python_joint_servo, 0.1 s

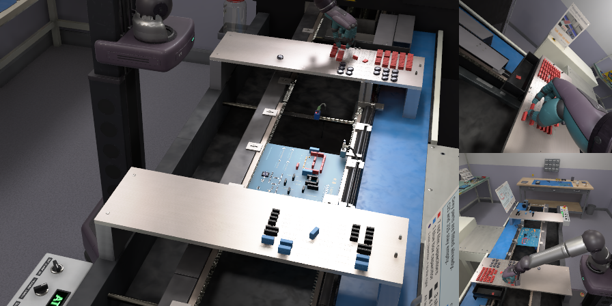R joints -43 43 -34 88 19 19 11, 649 186 265, 3 -1 -100, 100 -3 3, 5, tips 15 33 125, 15 62 125, 7 44 67, -10 41 59, -21 41 53. Torso joints 744. Base. Camera 823 -1840 1196, -22 79 -57, 96 27 1
arm.servo_j([-0.759, 0.750, -0.591, 1.537, 0.327, 0.328, 0.185])
arm.gripper.move(0.005)
arm.move_thumb(0.015, 0.033, 0.125)
arm.move_index(0.015, 0.062, 0.125)
arm.move_middle(0.007, 0.044, 0.067)
arm.move_ring(-0.010, 0.041, 0.059)
arm.move_little(-0.021, 0.041, 0.053)
torso.move(0.744)
base.move(0.000, 0.000, 0.000)

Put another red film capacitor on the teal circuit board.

arm.servo_j([-0.762, 0.747, -0.592, 1.542, 0.326, 0.326, 0.186])
arm.gripper.move(0.000)
arm.move_thumb(0.016, 0.041, 0.123)
arm.move_index(0.016, 0.056, 0.124)
arm.move_middle(0.007, 0.044, 0.066)
